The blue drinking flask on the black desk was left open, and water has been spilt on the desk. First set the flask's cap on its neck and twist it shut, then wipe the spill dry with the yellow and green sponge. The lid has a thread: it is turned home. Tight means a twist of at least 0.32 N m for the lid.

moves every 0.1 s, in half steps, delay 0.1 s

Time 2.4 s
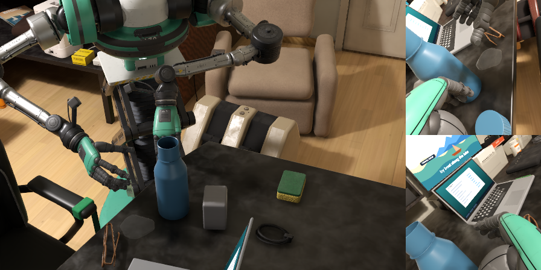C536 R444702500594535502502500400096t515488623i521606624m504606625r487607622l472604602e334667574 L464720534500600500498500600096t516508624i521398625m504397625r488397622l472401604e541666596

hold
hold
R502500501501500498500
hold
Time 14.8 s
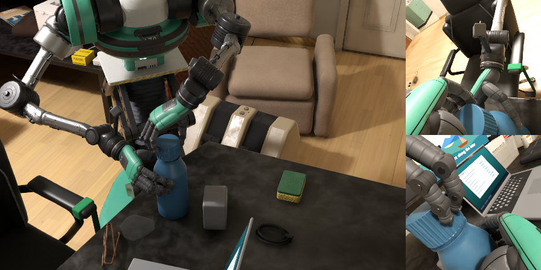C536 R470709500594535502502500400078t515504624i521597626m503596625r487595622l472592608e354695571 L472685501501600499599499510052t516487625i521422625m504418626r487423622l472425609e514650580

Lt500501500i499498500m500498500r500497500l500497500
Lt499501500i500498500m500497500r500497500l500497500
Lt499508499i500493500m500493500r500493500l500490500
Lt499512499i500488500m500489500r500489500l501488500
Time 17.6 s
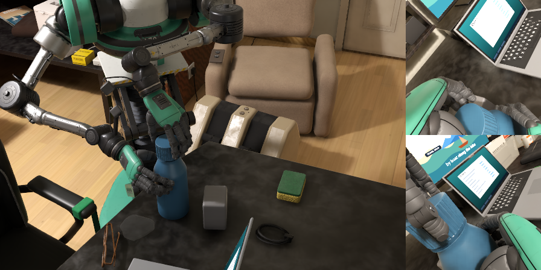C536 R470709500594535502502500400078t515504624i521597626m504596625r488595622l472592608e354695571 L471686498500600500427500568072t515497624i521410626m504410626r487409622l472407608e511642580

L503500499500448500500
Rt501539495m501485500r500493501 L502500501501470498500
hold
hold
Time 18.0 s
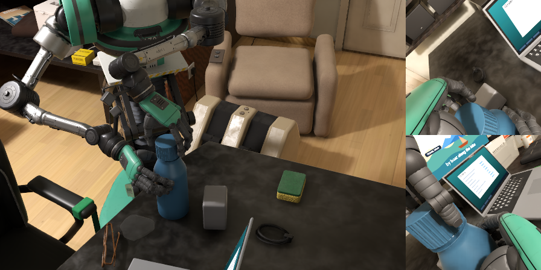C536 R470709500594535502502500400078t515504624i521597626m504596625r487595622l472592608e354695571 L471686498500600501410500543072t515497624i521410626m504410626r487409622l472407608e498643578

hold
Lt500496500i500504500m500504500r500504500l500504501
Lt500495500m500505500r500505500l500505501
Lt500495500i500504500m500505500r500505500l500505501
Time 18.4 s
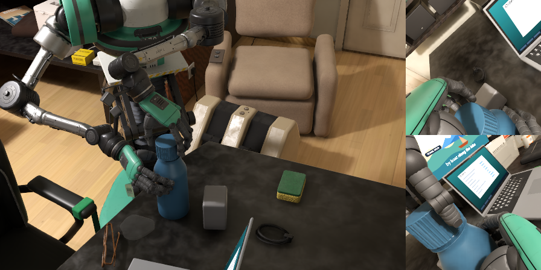C536 R470709500594535502502500400078t515503624i521597626m504596625r487595622l472592608e354695571 L471686498500600501410500543068t515495624i521412626m504412626r487411622l473410609e497643579

Lt500496500i500504500m500505500r500505500l500506500
Lt500496500i500504500m500505500r500505500l500505500
Lt500496500i500505500m500505500r500505500l500504500
Lt500496500i500505500m500500499r500505500l500505500
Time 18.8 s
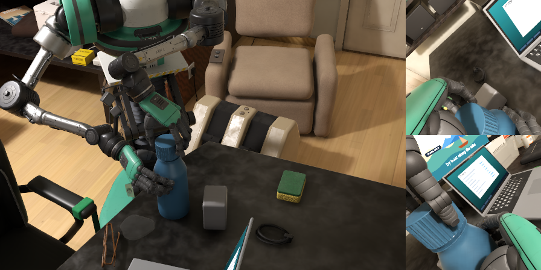C536 R470709500594535502502499400078t515503624i521596626m504596625r487595622l472592608e354695571 L471686498500600501410500543057t515490624i521417626m504417626r487418622l473417609e497643579

Lt500496500i500505500r500505500l500505500
Lt500501500i500505500r500505500l500505500
L500500500t500490499i500505499m500504500r500502500l500501500
L500502500t501474496i499512498m500508499
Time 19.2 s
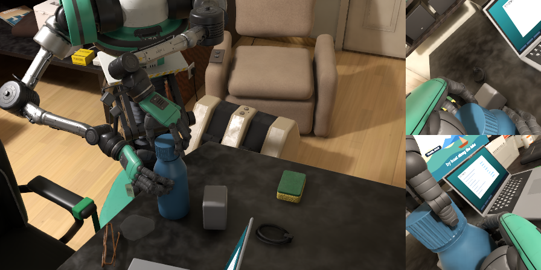C536 R470709500594535502502499400078t515503624i521596626m504596625r487595622l472592608e354695571 L471686498500600501410500543055t515489624i521421626m504417625r487424622l472423609e497643579

Lt503461490i499519496m500511498
L500504500i499520496r500501500
Lt503462489i499523496m501514498r500506499l500502500
L500502500
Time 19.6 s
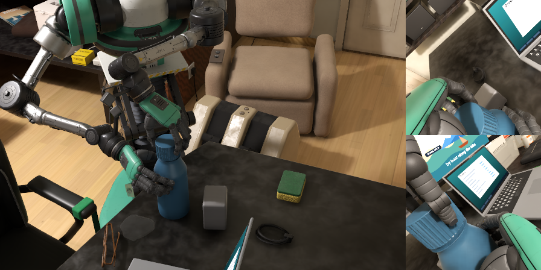C536 R470709500594535502502500400078t515503624i521596626m504596625r487595622l472592608e354695571 L471686498500600500410500543050t515485624i521421625m504418625r487423622l472423609e497643579

Li499523495m501514497r501506499
Rt502539494r501494500 L500502500500508500500
L497502501499532502500
L497502501499554502500
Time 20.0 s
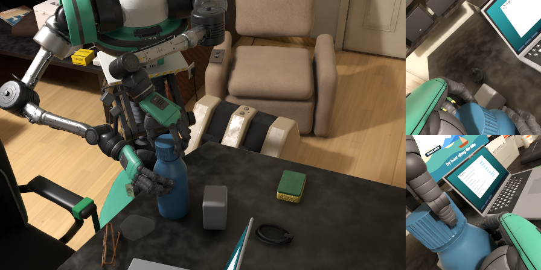C536 R470709500594535502502500400078t515503624i521596626m504596625r488595622l472592608e354695571 L471686498500600500412500547050t517485625i521421625m504419625r487425622l472425609e498643578

L498502504500562500500
L498502504500564500500
L496500503500564500500
L496502503499564502500
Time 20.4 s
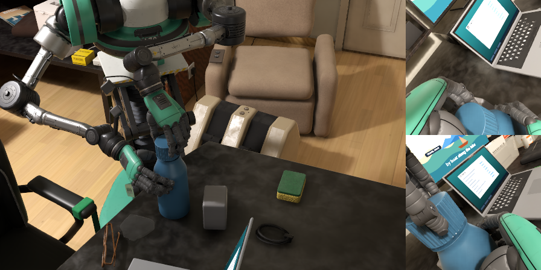C536 R470709500594535502502499400078t516504624i521597626m504596625r488595622l472592608e354695571 L470686499501600500440500580050t517485625i521421625m504419625r487426622l472425609e512644580

L498502504499564502500
L500502504499564502500t500462488r500505499
L500502504500566500500
L498502504500564500500
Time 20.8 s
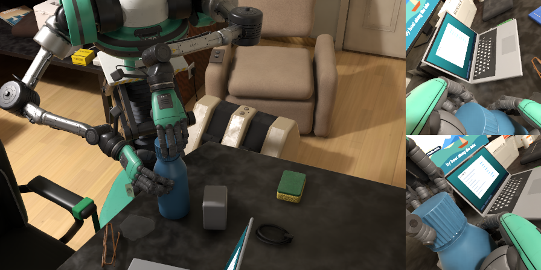C536 R470709500594535502502499400078t516504624i521597626m504596625r488595622l472592608e354695571 L470686500500600500481500598050t517485624i521421625m504419625r487426621l472425609e524646584

L498502504501564503500
L499502506501564503500
L502502505499564502500
L502502505499564502500t499462488
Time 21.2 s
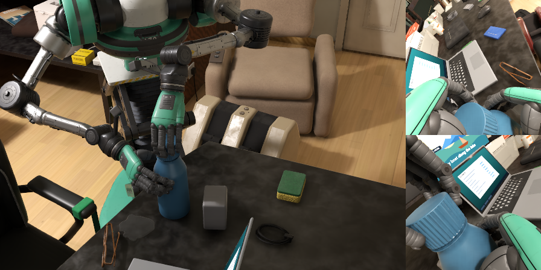C536 R470709500594535502502499400078t516503624i521596626m504596625r488595622l472592608e354695571 L470686500500600500527500596050t517485624i521421625m504419625r487426621l472425609e531650587

L500502504499564502500
L500502504500560500500
L501502503500552500500
L501502503499546502500
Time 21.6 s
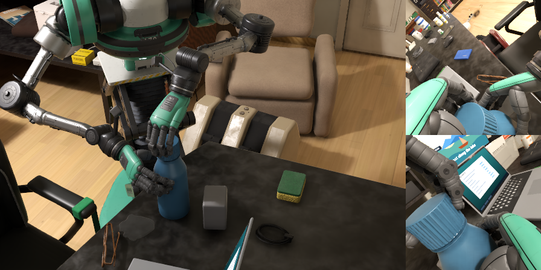C536 R470709500594535501502499400078t515503624i521596626m504596625r488595622l472592608e354695571 L470686501501600500565500576050t516485624i520421625m503419625r487426621l472425609e532654587

L500502504501544503500
L500502504500538500500
L500502504500528500500t496463489
L500502504500520500500
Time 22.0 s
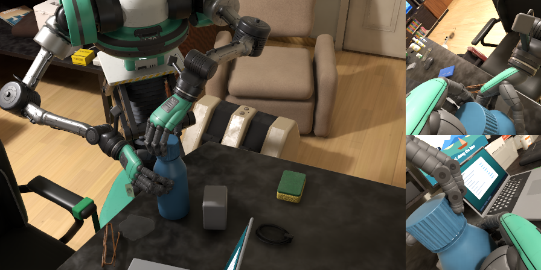C536 R470709500594535500501499400079t515503624i521596626m504596625r488595622l472592608e354696572 L471686501500600499583500556050t519485624i520421625m503419625r487427621l472425609e529655586

L501502503500518500500
L498502504502518501500t494463489i501524495
R500500500500500500500 L500500500500500500500
Lt493463489
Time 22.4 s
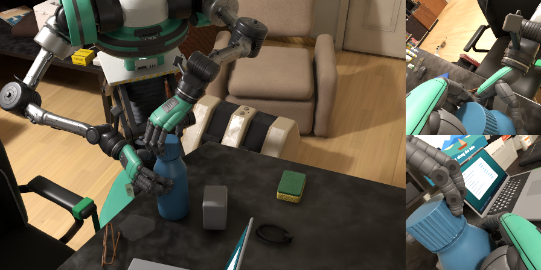C536 R470709500594535500500498400079t515503624i521596626m504596625r488595622l472592608e355696572 L471686501500600500588500548050t519485624i520421625m503419625r487427621l472425609e526656585

hold
hold
hold
R499498502t501536496i499481501m500487499 L499498502t498467492i500521496m502512498
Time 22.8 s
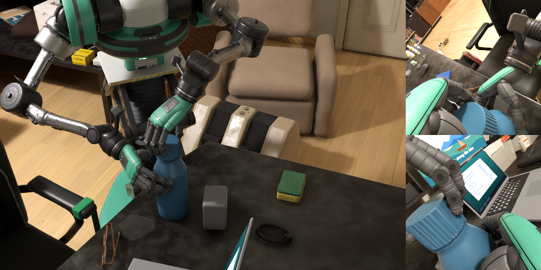C536 R470709499594535499499498400078t515503624i521596626m504596625r488594622l472592608e355697573 L471686501500600499586500551050t517485624i521421625m503419625r487426621l472425609e527656585

R497498501t500516500i500492501m500494500r500497500e498498499 Lt496484497i500509499m501506499r501502500
Rt500499500i500501500m500501500r500501500e499500502 L499496502t499500500i500499500m499500500r500499500
R497498501l500501500 Lt500501500m500499500l500499500
R497498501t500499500i500502500m500502500r500502500l500502499e497500501 L500494500t499501500i500499500m500498500r500498500l500498500
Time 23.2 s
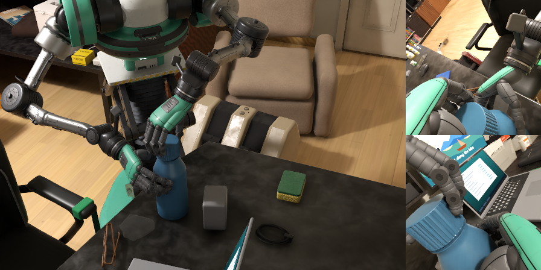C536 R470709499594535499500498400082t515500624i521597626m504597625r488595622l472592608e355698573 L471686501500600499586500551053t518487624i521419626m503418625r487425622l472425609e527656585

R493496501i500502500m500502500r500503500l500503499e496502505 L500490500t499501500i500498500m500498500r500498500l500497500
R478492500500498500500t500498500i500503500m500504500r500504500l500505498e483492507 L502472501500500500500t499503500i500497500m500496500r500496500l500495500
R453484500498498504500t500489499i500506499m500508500r500507500l500507497 L503450504500498500500t499510500i500491500m500491500r500488500l500487500
R422474501496496505500r500507500l500508496 L511420510500494500500t498513500i500487500m501487500r501483500l500484498
